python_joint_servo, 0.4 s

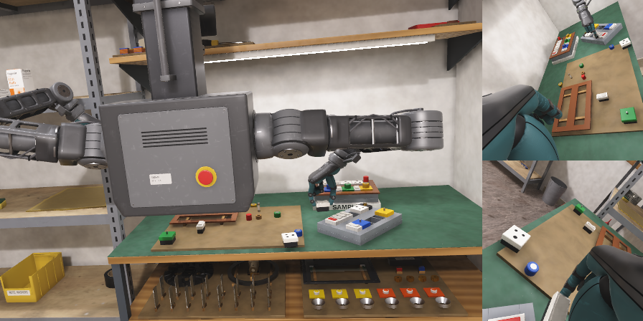R joints 54 86 -68 112 120 -69 -82, 383 -341 99, 0 1 -100, -12 99 1, 27, tips 15 16 124, 15 72 125, 6 45 63, -10 43 56. L joints 63 117 -46 127 136 -70 -46, 321 382 329, 1 1 -100, -51 86 0, 96, tips 15 12 123, 21 -106 124, 4 -106 125, -13 -107 122. Torso joints 378. Base. Camera -924 -256 538, 97 13 -21, 12 -99 -8
right.servo_j([0.949, 1.496, -1.192, 1.951, 2.102, -1.199, -1.432])
right.gripper.move(0.027)
right.move_thumb(0.015, 0.016, 0.124)
right.move_index(0.015, 0.072, 0.125)
right.move_middle(0.006, 0.045, 0.063)
right.move_ring(-0.010, 0.043, 0.056)
left.servo_j([1.098, 2.036, -0.810, 2.216, 2.379, -1.229, -0.807])
left.gripper.move(0.096)
left.move_thumb(0.015, 0.012, 0.123)
left.move_index(0.021, -0.106, 0.124)
left.move_middle(0.004, -0.106, 0.125)
left.move_ring(-0.013, -0.107, 0.122)
torso.move(0.378)
base.move(0.000, 0.000, 0.000)

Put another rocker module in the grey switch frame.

right.servo_j([0.909, 1.653, -1.200, 1.906, 2.198, -1.065, -1.389])
right.gripper.move(0.011)
right.move_thumb(0.017, 0.038, 0.120)
right.move_index(0.018, 0.051, 0.121)
right.move_ring(-0.010, 0.042, 0.056)
left.servo_j([1.098, 2.036, -0.809, 2.216, 2.378, -1.229, -0.807])
